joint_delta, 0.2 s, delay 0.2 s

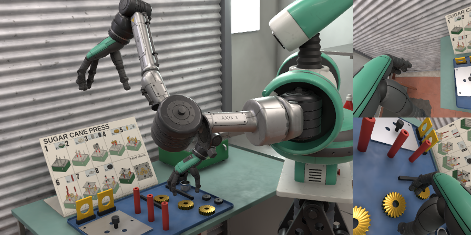R joints 15 52 -42 114 34 -53 23, 422 -169 61, 0 0 -100, 90 43 0, 68, tips 15 6 125, 24 88 126, 6 88 126, -10 40 66, -22 39 59. L joints 89 41 -44 95 62 -109 38, 505 208 526, 0 0 -100, -100 0 0, 96, tips 15 12 123, 21 -106 124, 4 -106 125, -13 -107 122, -28 -104 102. Torso joints 448. Base. Camera -48 1209 739, 33 -91 -26, -94 -33 -4

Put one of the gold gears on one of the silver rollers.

R503473478475494521472501i500499500m500499500r500500500l501500500 B500500500
